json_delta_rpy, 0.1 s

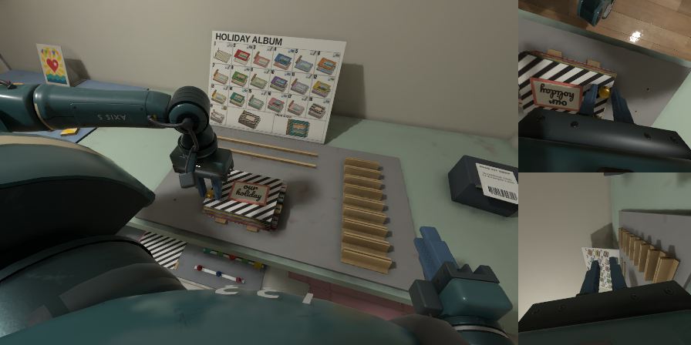R 390 -67 140, 90 41 -13, -7 -16 -98, 18. L 298 328 70, 0 0 -100, -37 93 0, 27. Base. Head 36 46. Camera 95 47 472, 57 41 -72, 58 -81 0

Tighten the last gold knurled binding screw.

{"left": {"rotation": {"roll": 0.0, "pitch": 0.0, "yaw": 11.5}}}
